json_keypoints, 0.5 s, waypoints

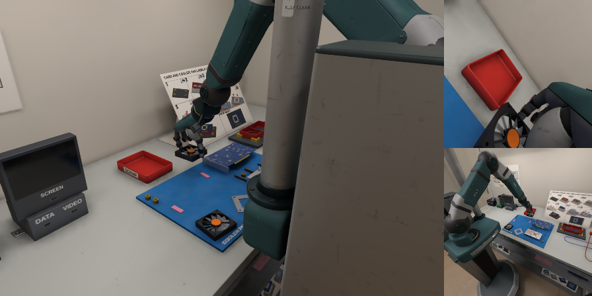R 188 585 88, 20 1 -98, -4 100 0, 45, tips 15 5 124, 15 85 125, 6 45 62. Base. Camera -392 23 478, 72 55 -43, 61 -79 2
{"arm": {"points": [164.1, 583.6, 205.9, 189.6, 552.2, 88.4, 187.0, 616.8, 88.3], "thumb": [15.1, 5.4, 124.3], "index": [15.3, 85.4, 125.4], "middle": [6.3, 44.9, 62.5]}, "base": [0.0, 0.0, 0.000]}

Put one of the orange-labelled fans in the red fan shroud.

{"arm": {"points": [180.8, 587.0, 204.1, 206.1, 562.6, 86.7, 205.3, 612.4, 86.7], "thumb": [15.9, 17.3, 124.3], "index": [15.9, 74.8, 125.1], "middle": [6.3, 44.9, 62.4]}}
